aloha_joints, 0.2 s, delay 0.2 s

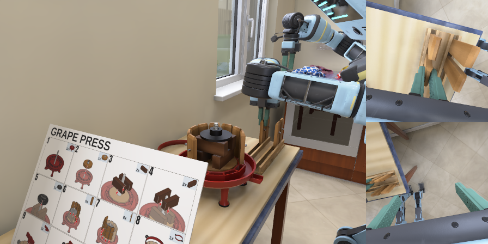R joints 152 55 -93 100 -67 109 -131, 466 -310 1114, 0 0 -100, 0 -100 0, 110. L joints 127 5 -95 87 98 -87 -8, 476 -45 914, -1 1 -100, -100 0 1, 11. Torso joints 369. Base. Camera 149 1008 1264, 55 -78 -31, -82 -57 -1
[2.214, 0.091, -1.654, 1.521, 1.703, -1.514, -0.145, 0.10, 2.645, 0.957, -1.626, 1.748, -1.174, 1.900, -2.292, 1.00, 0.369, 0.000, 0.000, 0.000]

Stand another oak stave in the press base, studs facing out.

[2.278, 0.117, -1.616, 1.546, 1.762, -1.560, -0.143, 0.00, 2.646, 0.957, -1.626, 1.749, -1.173, 1.900, -2.291, 1.00, 0.369, 0.000, 0.000, 0.000]
